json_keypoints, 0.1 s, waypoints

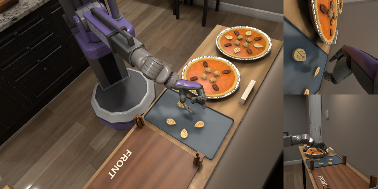R 821 128 905, 74 -14 -66, 18 98 0, 18, tips 15 22 122, 15 73 123, 7 36 86, -9 32 78, -18 32 71. Base. Camera 1094 -153 1543, -57 17 -80, 49 85 -17
{"arm": {"points": [731.9, 144.1, 983.6, 817.6, 109.1, 904.9, 824.5, 146.3, 905.0], "thumb": [14.8, 21.7, 122.0], "index": [15.4, 73.2, 123.0], "middle": [6.6, 35.9, 86.3], "ring": [-9.0, 31.7, 78.4], "little": [-18.2, 32.2, 70.5]}, "base": [0.0, 0.0, 0.000]}

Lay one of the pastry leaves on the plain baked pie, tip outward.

{"arm": {"points": [763.3, 117.2, 980.4, 833.0, 54.9, 902.9, 851.9, 87.6, 902.8], "thumb": [15.0, 22.1, 121.7], "index": [15.3, 73.7, 123.0], "middle": [6.5, 35.6, 85.7], "ring": [-9.1, 31.6, 78.0], "little": [-17.4, 32.4, 70.9]}, "base": [0.1, 0.0, 0.000]}
